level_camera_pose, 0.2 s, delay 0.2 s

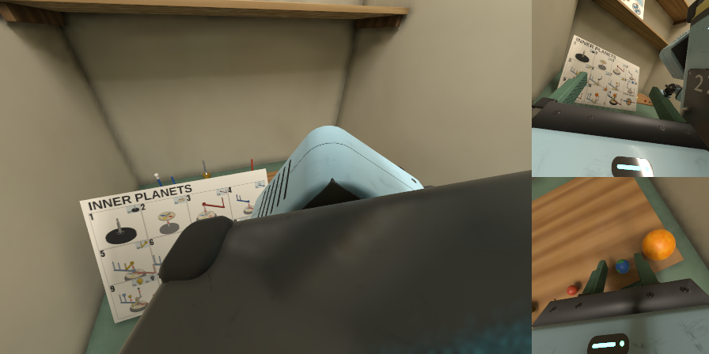R 334 482 558, -2 76 65, 100 -2 6, 48. L -184 371 -52, 2 -29 96, 98 -17 -7, 110. Base. Head -80 37. Camera 552, 0 59 80, 100 0 0
R584620389498576565600498506048 L454593237502471596598483493110 B500500500 E500500

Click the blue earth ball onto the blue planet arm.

R584629390
